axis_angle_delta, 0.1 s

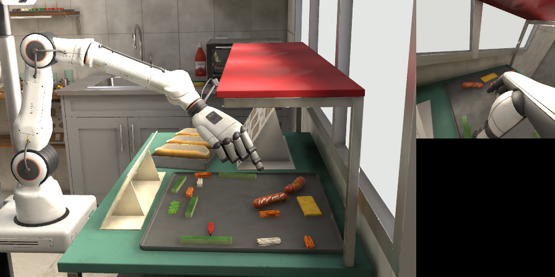R 707 -8 81, 36 24 -90, 62 -78 4, 92, tips 21 -12 176, 22 142 178, 9 62 105, -14 57 93, -30 56 84. Base. Camera 720 -1406 540, -8 96 -27, 100 8 -2

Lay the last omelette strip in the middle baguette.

position: 3.6 -3.8 -0.3; rotation: 0.09 -0.34 -0.93 7.4; gripper: 9.2; index: 0.0 0.1 0.0; middle: 0.0 0.0 0.0; ring: 0.0 0.0 0.0; little: 0.0 0.0 0.0
base: 0.0 0.0 0.0
